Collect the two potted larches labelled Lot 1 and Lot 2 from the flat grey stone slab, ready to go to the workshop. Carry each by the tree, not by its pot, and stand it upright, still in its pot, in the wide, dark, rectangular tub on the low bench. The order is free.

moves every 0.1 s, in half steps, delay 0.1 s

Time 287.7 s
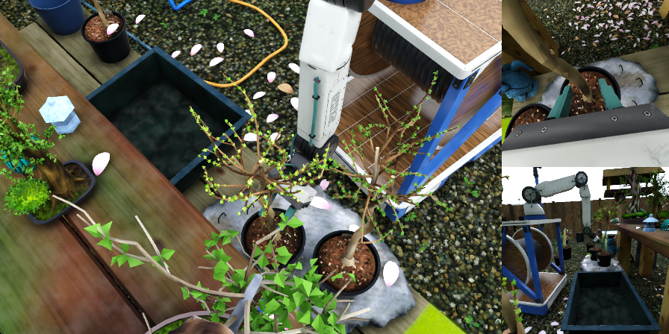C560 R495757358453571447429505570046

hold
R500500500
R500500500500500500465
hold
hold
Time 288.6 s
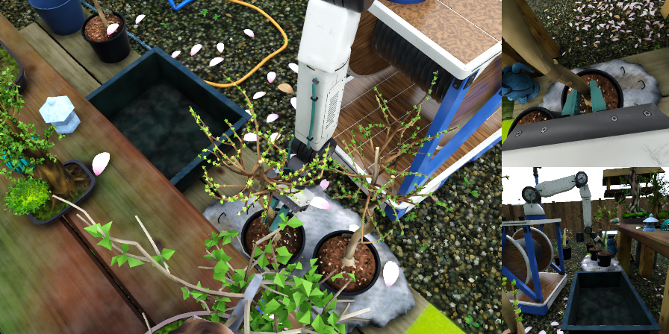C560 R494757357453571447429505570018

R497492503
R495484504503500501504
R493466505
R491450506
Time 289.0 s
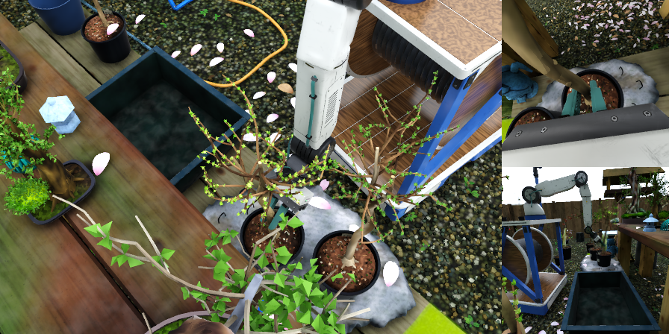C560 R493754358453572448429504570018

R490440508496500501500
R488444509
R492458507
R497474503
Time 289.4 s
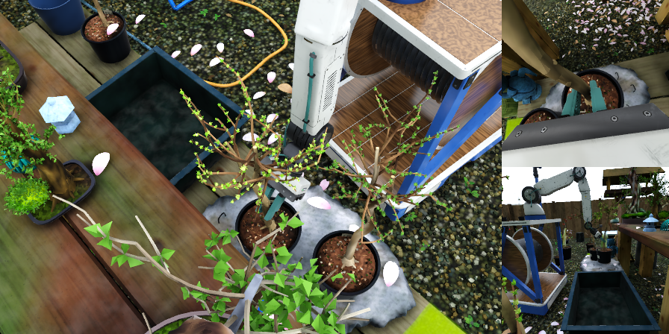C560 R491745359453571448429504570018

hold
R500490500
hold
hold
R501494502
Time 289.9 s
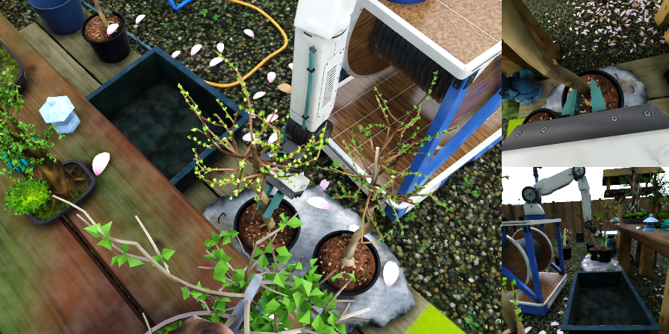C560 R491743359453571448429504570018

R499492503
R496490506
R494486511
R491484514
R486482519498500501500
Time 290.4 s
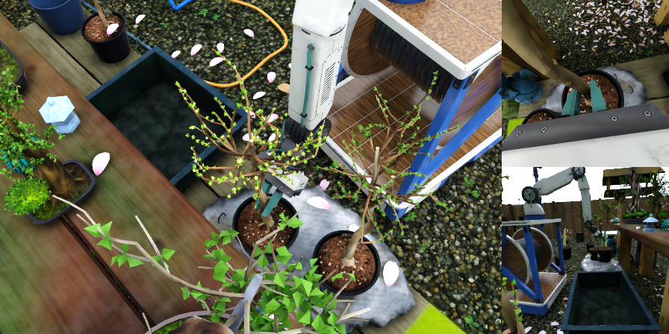C560 R490742361453571448429504570018

R481480523
R478476530
R473474535498500501500
R469474540
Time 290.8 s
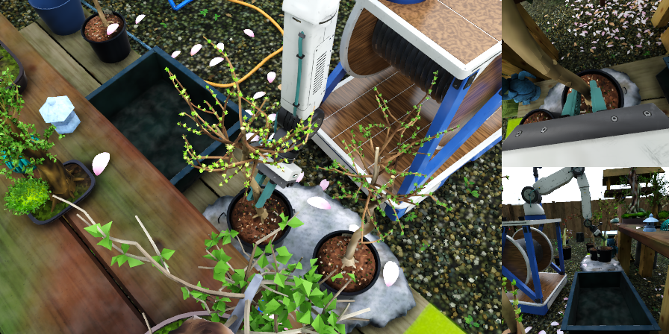C560 R485738366453571447428505570018

R465472546
R462472550
R461474552
R461476554
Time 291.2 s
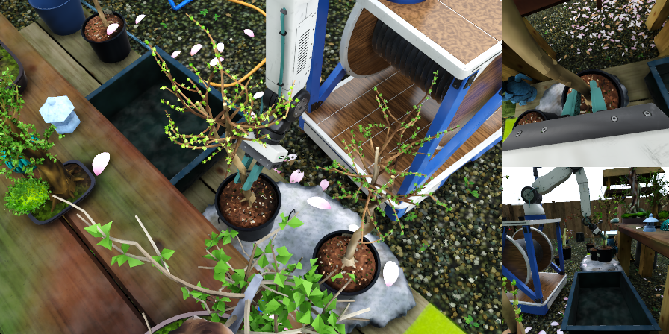C560 R478734375453571447428505570018

R461476552497502499500
R461480554
R461482554498500501500
R461482554
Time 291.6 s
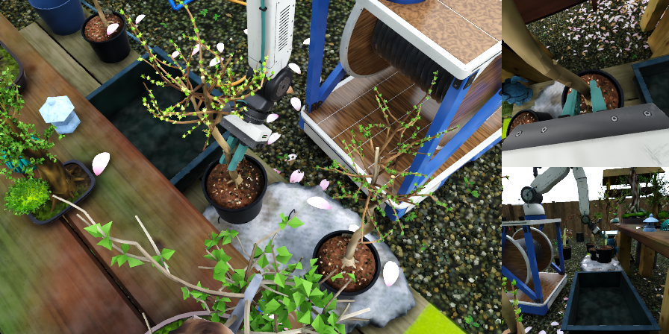C560 R469731387454571447429507570018

R461484554
R462486556
R462486556
R461486554
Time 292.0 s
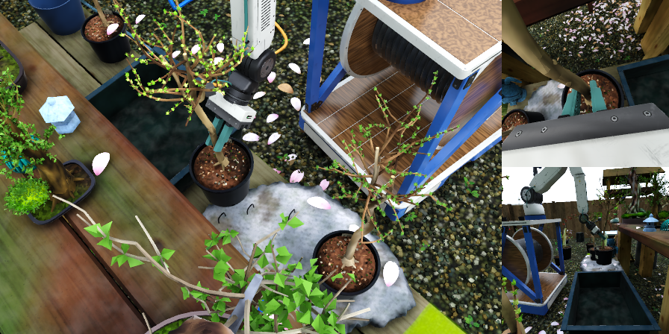C560 R460728400454571446428506570018

R460486555
R460488555
R460490557498502501500
R462490556
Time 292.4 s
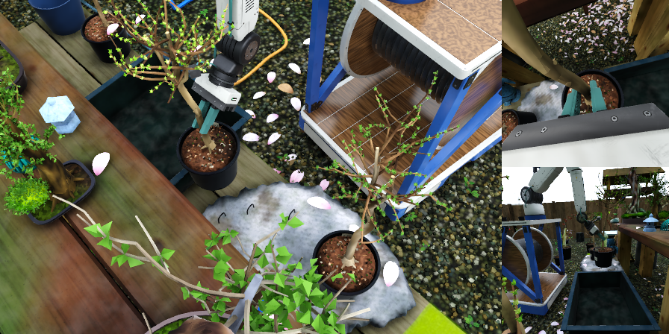C560 R452727411454571446428506570018

R462490556
R460490555
R457490554
R459490553
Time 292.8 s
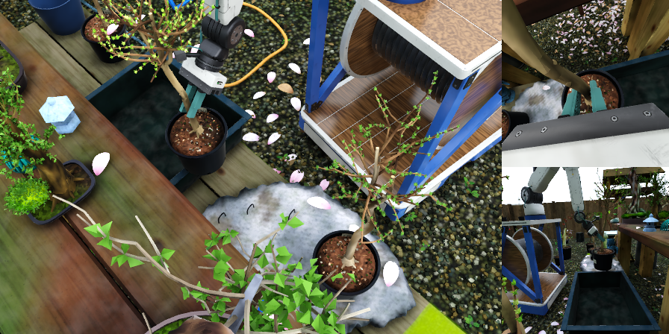C560 R442726425454571446429506570018

R457490554
R457490554
R456490552
R455490550
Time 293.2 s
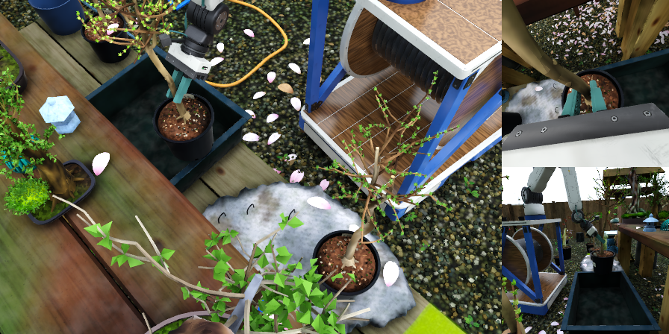C560 R432725436454571446429507570018

R455490550
R453490549
R453490549
R453490549
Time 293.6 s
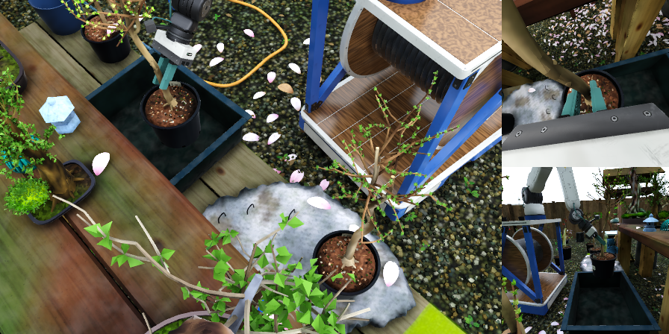C560 R422725447454571447429507570018

R453490549
R452492547
R451494545
R450496546
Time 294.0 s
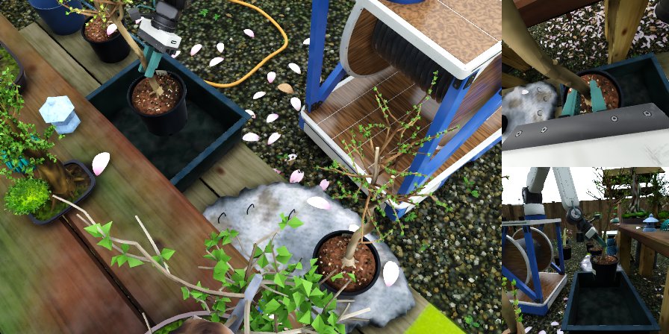C560 R411724457454571446429507570018

R450496546
R450500546
R449502544
R452510543
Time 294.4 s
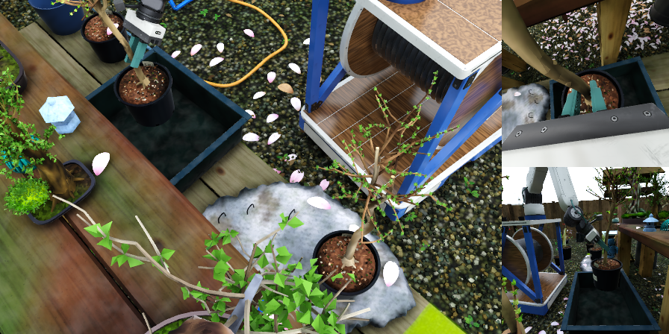C560 R401725466454571446429507570018

R456516541
R463524536
R469530530
R476540525
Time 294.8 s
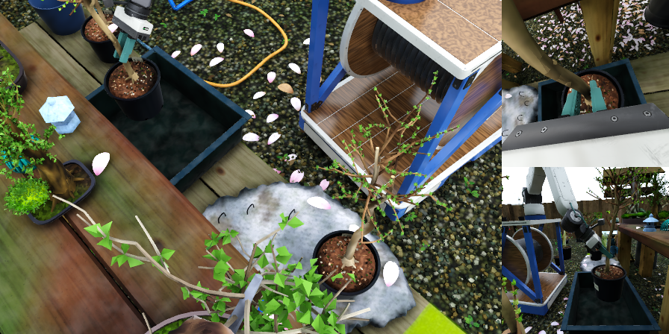C560 R391730475453570446429506570018

R481548523
R486554519
R491556514
R495558509
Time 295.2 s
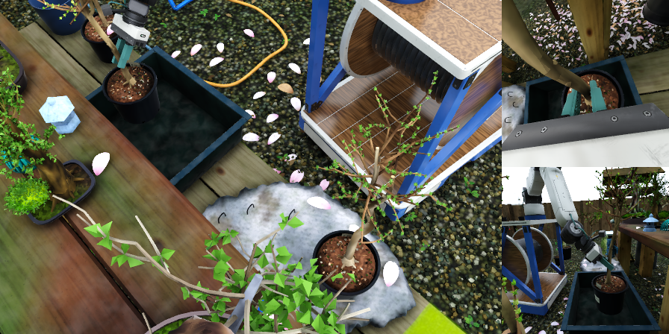C560 R385744480453570446429506570018

R497554508498500501500
R500550504
R500542504
R501534502
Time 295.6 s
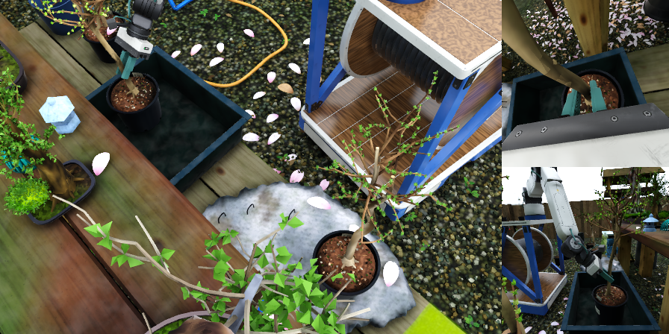C560 R384756481453570446429506570018

R501528502
R503520501
R503514501
R503506501
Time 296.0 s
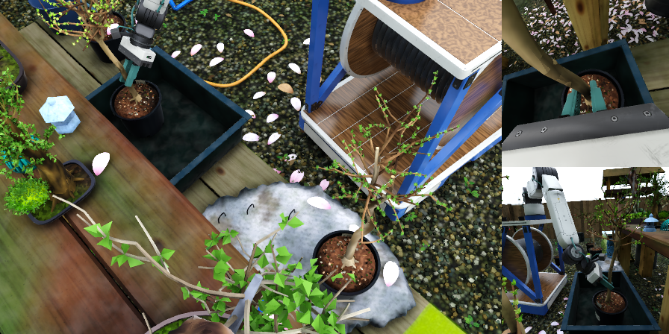C560 R384764481453570446429506570018

R503504501
R503506501
hold
hold
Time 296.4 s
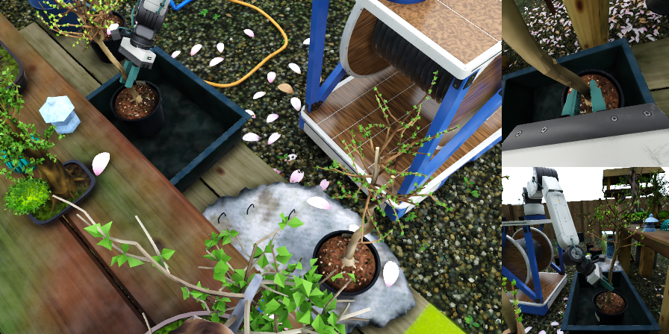C560 R384764481453570446429506570018

R501494502
hold
hold
hold
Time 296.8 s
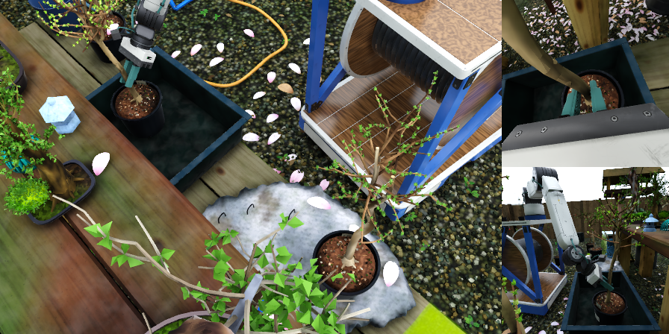C560 R384764482453570446429506570018

R501494502
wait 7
R500498500500500500540
R500498500500500500540
R502498499500500500540
R502498499500500500540
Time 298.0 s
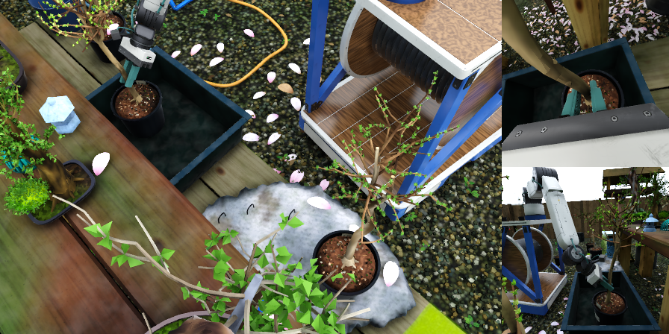C560 R384764482453570446429506570039

R503502501500500500531
hold
hold
hold
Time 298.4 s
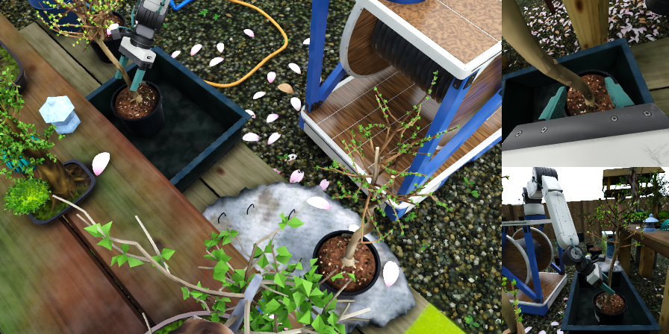C560 R384764482453570446429506570070

hold
R509504505
R520508512
R536502526501500497500
R554494537501498497500
